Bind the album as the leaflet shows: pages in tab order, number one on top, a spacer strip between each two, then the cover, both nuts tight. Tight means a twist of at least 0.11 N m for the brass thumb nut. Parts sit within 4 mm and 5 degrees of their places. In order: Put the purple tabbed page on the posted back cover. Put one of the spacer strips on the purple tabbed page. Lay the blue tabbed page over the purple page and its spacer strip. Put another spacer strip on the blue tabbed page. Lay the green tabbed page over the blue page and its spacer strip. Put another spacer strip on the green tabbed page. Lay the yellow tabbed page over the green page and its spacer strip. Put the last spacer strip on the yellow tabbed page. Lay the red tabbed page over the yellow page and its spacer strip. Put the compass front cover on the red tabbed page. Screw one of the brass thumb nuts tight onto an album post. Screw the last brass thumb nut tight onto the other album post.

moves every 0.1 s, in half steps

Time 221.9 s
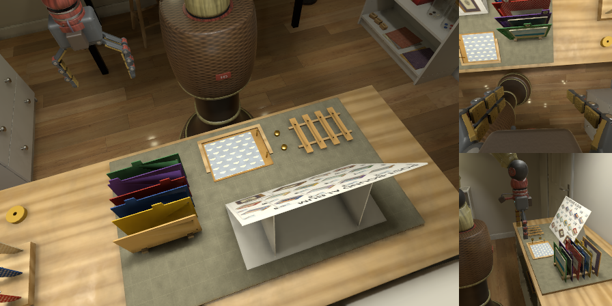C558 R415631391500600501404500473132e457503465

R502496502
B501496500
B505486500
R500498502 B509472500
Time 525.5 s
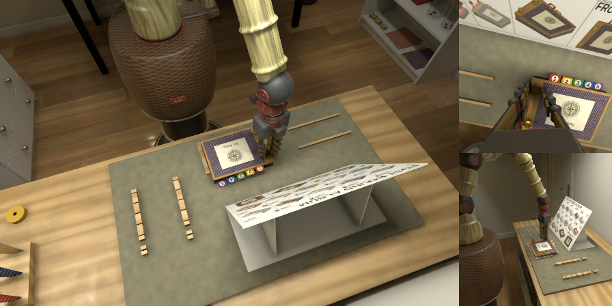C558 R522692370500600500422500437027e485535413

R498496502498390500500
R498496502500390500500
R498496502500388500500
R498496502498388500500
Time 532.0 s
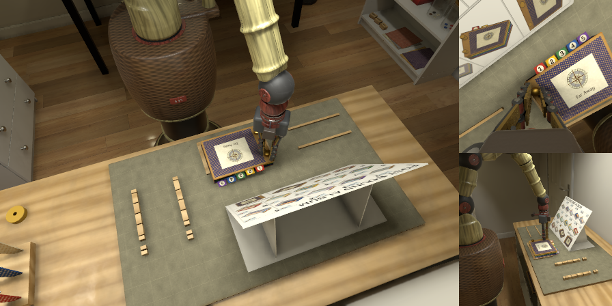C558 R522692370499600500404500530017e485535413

R498496502500574498500
R498496502500562498500
R498496502500546498500
R498496502500526498500
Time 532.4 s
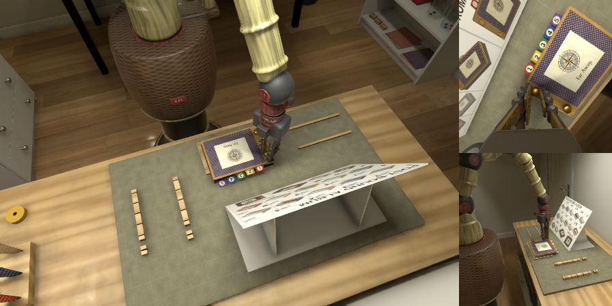C558 R522692370500600500425500566017e485535413

hold
hold
R498496502498502500512
hold
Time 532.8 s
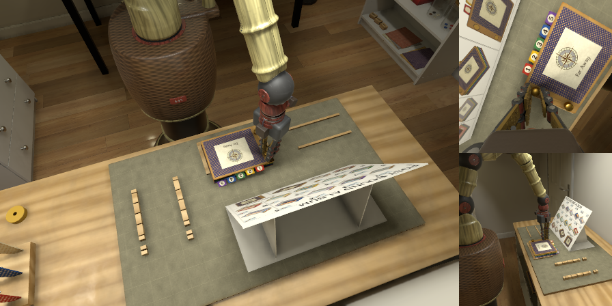C558 R522692370500600500428500570017e485535413

hold
hold
hold
hold
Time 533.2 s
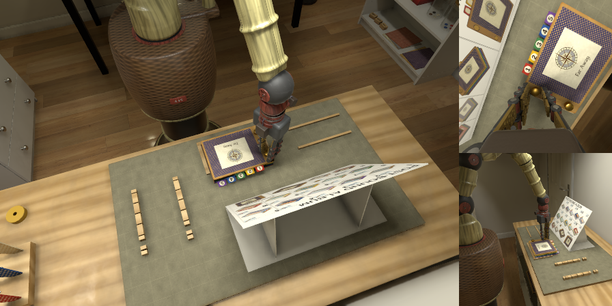C558 R522692370500600499429500570030e485535413

hold
R498492502
R496486501
R496468501
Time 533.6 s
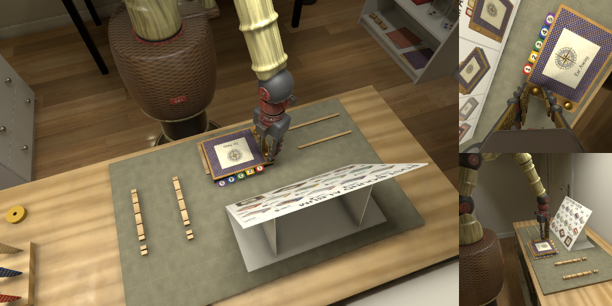C558 R522691370500600499429500570029e484534413

R493448505500498500540
R486426514500500500540
R475416526500500500540
R468408533500500500540
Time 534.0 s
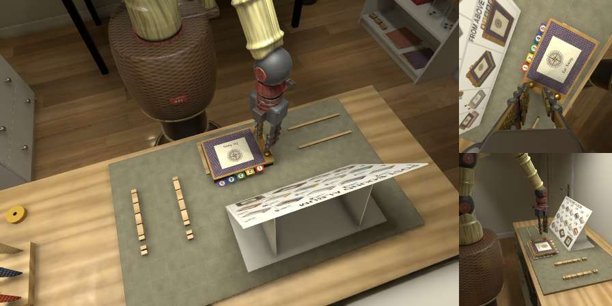C558 R519677373500600499428501570030e479525420

R463408536502500500540
R464412534502500500540
R468422531502500500540
R478444523
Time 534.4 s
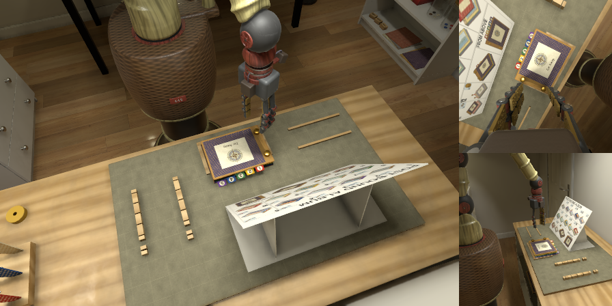C558 R512661380501600499428501570061e468514431

R487468514
R493488507
R498494502
hold
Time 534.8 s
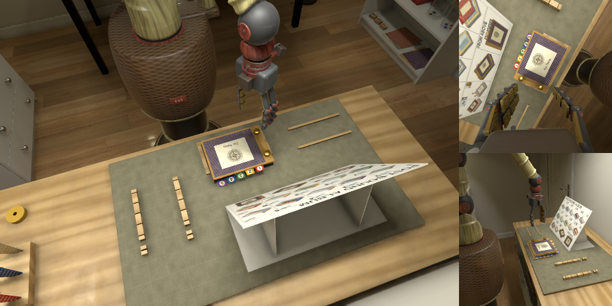C558 R512658381500600500428500570080e466511434

hold
hold
hold
hold
hold
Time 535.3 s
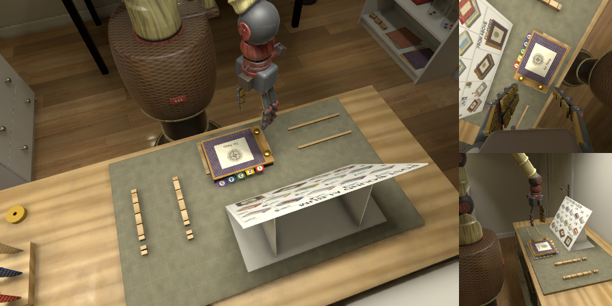C558 R512658381500600500428500570079e466511434

hold
hold
hold
hold
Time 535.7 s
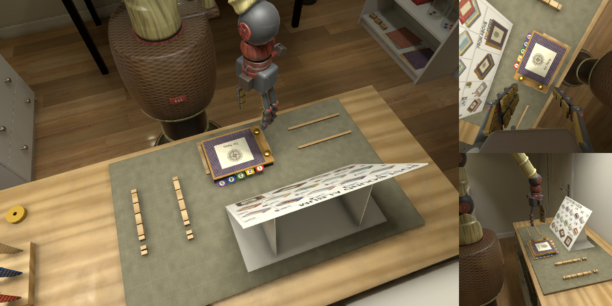C558 R512658381500600500428500570080e466511434

hold
hold
hold
hold
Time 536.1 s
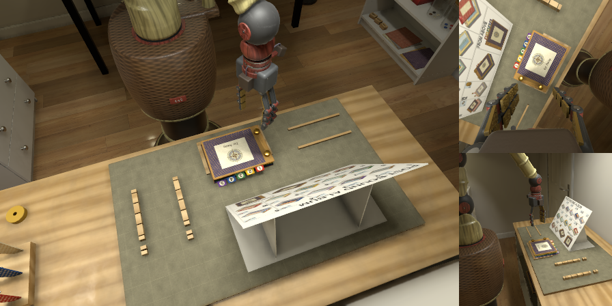C558 R512658381500600500428500570080e466511434

done
